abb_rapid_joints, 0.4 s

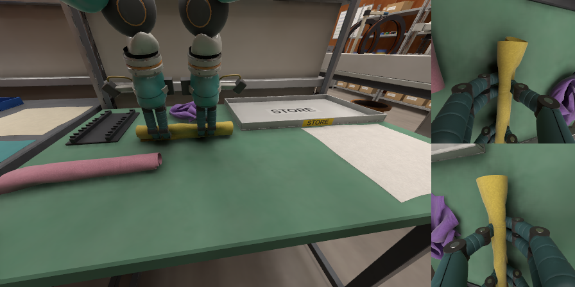R joints 111 30 -115 82 96 -49 -107, 553 -40 28, 28 0 -96, -96 0 -28, 2, tips 0 -16 145, 12 3 146, -12 4 147. L joints 103 36 -104 83 -92 57 71, 558 64 29, 27 0 -96, 96 0 27, 5, tips 0 13 145, 12 -9 147, -12 -9 146. Torso joints 484. Base. Head -9 31. Camera 196 -13 202, 84 -13 -52, -15 -99 0
T_ROB_R: MoveAbsJ [110.5,30.2,-114.7,81.7,96.3,-49.4,-107.2], vmax, fine, tool0;
T_ROB_R: g_MoveTo 2.4;
T_ROB_R: Set_thumb [0.0,-16.2,145.1];
T_ROB_R: Set_index [11.5,3.2,146.4];
T_ROB_R: Set_middle [-11.5,3.6,147.0];
T_ROB_L: MoveAbsJ [103.0,35.9,-103.9,82.8,-92.1,57.1,71.1], vmax, fine, tool0;
T_ROB_L: g_MoveTo 4.5;
T_ROB_L: Set_thumb [0.0,12.6,145.0];
T_ROB_L: Set_index [11.5,-9.1,147.0];
T_ROB_L: Set_middle [-11.5,-8.9,146.4];
Set_torso [483.7];
Set_base [0.0,0.0,0.0];
Set_head [-8.5,31.4];

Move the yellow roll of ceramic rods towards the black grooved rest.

T_ROB_R: MoveAbsJ [109.9,30.3,-113.7,80.6,98.6,-50.9,-109.6], vmax, fine, tool0;
T_ROB_R: g_MoveTo 0.0;
T_ROB_R: Set_thumb [0.0,-10.1,143.1];
T_ROB_R: Set_index [11.5,-0.9,144.3];
T_ROB_R: Set_middle [-11.5,-1.6,144.8];
T_ROB_L: MoveAbsJ [102.6,35.6,-103.2,81.6,-89.7,58.4,68.8], vmax, fine, tool0;
T_ROB_L: g_MoveTo 0.0;
T_ROB_L: Set_thumb [0.0,8.2,143.7];
T_ROB_L: Set_index [11.5,-4.6,144.7];
T_ROB_L: Set_middle [-11.5,-5.5,145.1];
Set_torso [482.8];
Set_base [0.0,0.1,0.0];
